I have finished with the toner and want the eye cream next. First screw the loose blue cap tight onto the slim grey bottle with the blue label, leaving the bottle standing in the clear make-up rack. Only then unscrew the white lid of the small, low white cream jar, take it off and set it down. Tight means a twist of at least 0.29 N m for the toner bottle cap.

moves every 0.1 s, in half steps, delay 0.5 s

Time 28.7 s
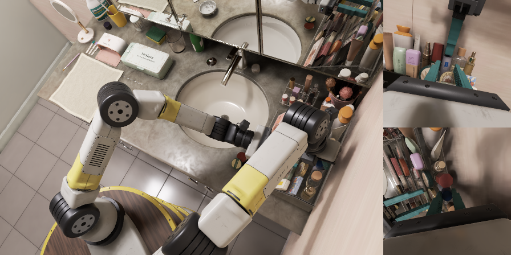C564 R540722299524597489583474451026e461653244 L527729306589503455455501411039e405664336

R486502503
R486502503
R486504503499500497500
R486504503499500495500
R485500505498500492500
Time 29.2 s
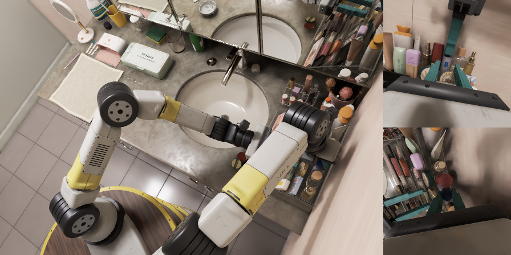C564 R540722299524597489583474451026e461654244 L527729306589503455455501411039e405664336

R483500506497500493500
R484500504498500496500
R486502503
R489502503
R489502503
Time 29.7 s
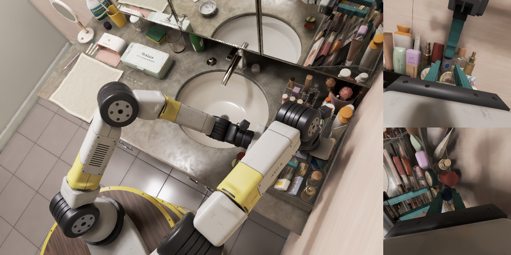C564 R537723301525596488583472452026e459651244 L527730306589503455455501411039e405664336

hold
hold
hold
L502498497
L506498494
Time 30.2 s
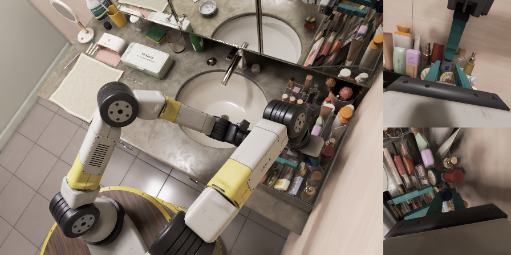C564 R533724302529595486582468452026e456648244 L527729306589503455455501411039e405664336

L511500490
L516502489
L520502486
L521500485499500502500
L520500486
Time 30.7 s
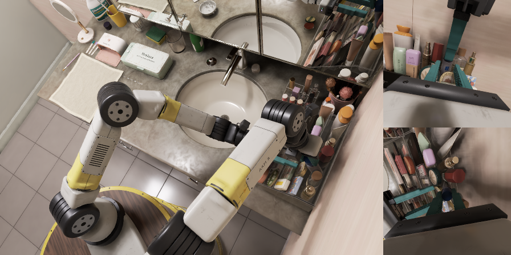C564 R533724303529595486582468452026e456648245 L527729306589503455455501411039e405664336

L519500488
L512500491
L506500494
L502500497
L499498497
